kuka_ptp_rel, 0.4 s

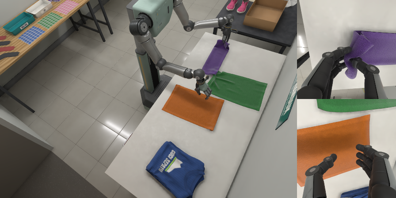R joints 21 -1 7 90 -13 -97 8, 628 -255 938, 23 1 -97, 97 -2 23, 50, tips 0 -35 145, 23 33 147, 0 33 147, -23 33 147. L joints 18 6 27 83 18 -103 47, 519 448 869, 5 -12 -99, 4 -99 12, 6, tips 0 15 145, 23 3 145, 0 -9 148, -23 0 145. Torso joints 865. Base. Camera 888 -1089 2266, -39 37 -84, 82 56 -14

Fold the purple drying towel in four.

L: PTP_REL {A1 -2.48, A2 -1.62, A3 -5.15, A4 8.54, A5 2.00, A6 -3.83, A7 4.31}
L: GRIP(0.0)
